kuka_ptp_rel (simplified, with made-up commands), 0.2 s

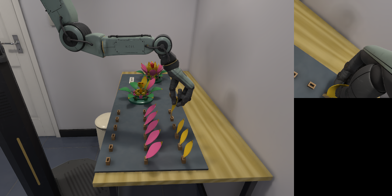R joints 46 15 78 -2 -67 -6, 471 -395 140, -20 7 -98, 74 -65 -20, 0, tips 19 47 148, 31 63 150, 8 64 150, -13 48 75. Torso joints 840. Base. Camera -52 -815 509, 56 68 -47, 77 -64 0

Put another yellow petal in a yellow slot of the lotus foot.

PTP_REL {A1 -5.63, A2 -3.41, A3 6.84, A4 -6.28, A5 -5.17, A6 14.80}
SET_ring({ring_x 0.0, ring_y 0.0, ring_z -1.7})
